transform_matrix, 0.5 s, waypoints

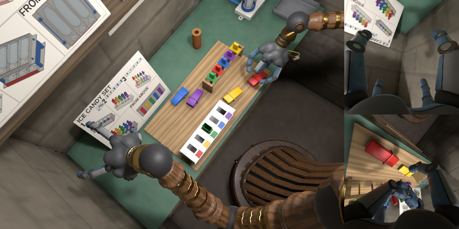R 514 -126 117, 0 54 -84, -1 84 54, 0, tips 0 35 115, 40 0 179, 0 -7 139, -40 0 179. L 565 574 423, 59 40 -71, -80 12 -59, 195, tips 0 110 179, 110 0 179, 0 -110 179, -110 0 179. Base. Camera 271 431 1211, 31 -11 -94, -63 -77 -11
right matrix: -1.000 -0.008 -0.002 0.514 -0.008 0.838 0.545 -0.126 -0.003 0.545 -0.838 0.117; gripper: 0.000; thumb: 0.000 0.035 0.115; index: 0.040 0.000 0.179; middle: 0.000 -0.007 0.139; ring: -0.040 0.000 0.179
left matrix: 0.150 -0.795 0.587 0.565 -0.910 0.121 0.396 0.574 -0.386 -0.594 -0.706 0.423; gripper: 0.195; thumb: 0.000 0.110 0.179; index: 0.110 0.000 0.179; middle: 0.000 -0.110 0.179; ring: -0.110 0.000 0.179
base: 0.000 0.000 0.000

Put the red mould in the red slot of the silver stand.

right matrix: -1.000 0.015 0.008 0.517 0.017 0.846 0.533 -0.146 0.001 0.533 -0.846 0.083; thumb: 0.000 0.034 0.122; middle: 0.000 -0.014 0.129
left matrix: 0.150 -0.796 0.587 0.565 -0.910 0.120 0.396 0.574 -0.386 -0.593 -0.707 0.423
